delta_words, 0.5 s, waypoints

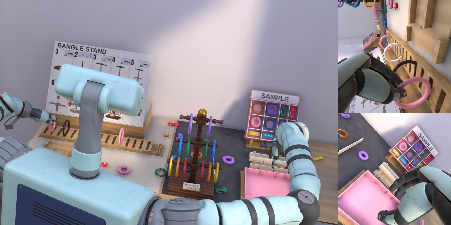R 431 867 1118, 0 100 0, 14 0 99, 38, tips 12 14 104, 18 65 106, 3 65 105. L -398 991 1430, 22 70 68, -97 8 23, 4, tips 13 -31 105, 17 -47 105, 4 -48 106. Base. Camera 1801, 5 53 84, 100 -9 0

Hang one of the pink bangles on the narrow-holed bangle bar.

R right 1 tipaway 0 open 1t500500500i499501500m500500500 L left 7 up 46 near 46 tipaway 0 close 4t501492497i500505498m500503499 B500500500
